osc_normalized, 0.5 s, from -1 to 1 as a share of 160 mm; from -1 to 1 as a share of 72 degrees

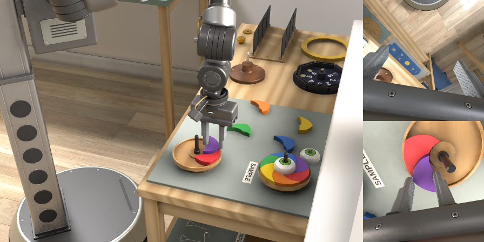R 351 -500 66, 0 0 -100, -75 66 0, 33. L 313 50 287, 0 0 -100, 0 100 0, 110. Base. Camera -48 -1486 879, 25 78 -57, 95 -32 -3

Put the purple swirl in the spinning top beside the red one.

[-0.001, -0.002, -0.027, 0.000, 0.001, -0.010, 0.55, 0.000, 0.000, 0.000, 0.000, 0.000, 0.000, -1.00, 0.000, 0.000, 0.000]
